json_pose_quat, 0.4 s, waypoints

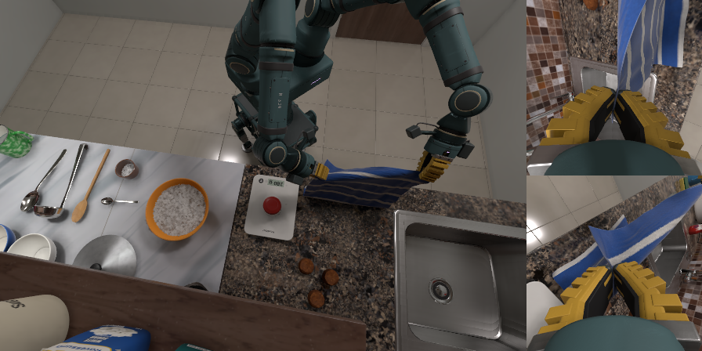R 555 -245 182, 49 57 -66, 68 23 70, 0. L 733 -42 234, 40 -53 -75, -41 63 -66, 0. Camera 667 -504 840, -29 17 -94, 58 81 -3
{"right": {"position": [0.555, -0.245, 0.182], "rotation": [0.070, 0.470, 0.781, 0.406], "gripper": 0.000}, "left": {"position": [0.733, -0.042, 0.234], "rotation": [0.121, -0.276, 0.894, -0.333], "gripper": 0.000}}

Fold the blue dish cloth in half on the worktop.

{"right": {"position": [0.535, -0.193, 0.233], "rotation": [0.050, 0.519, 0.693, 0.498]}, "left": {"position": [0.719, 0.006, 0.296], "rotation": [0.129, -0.273, 0.886, -0.352]}}
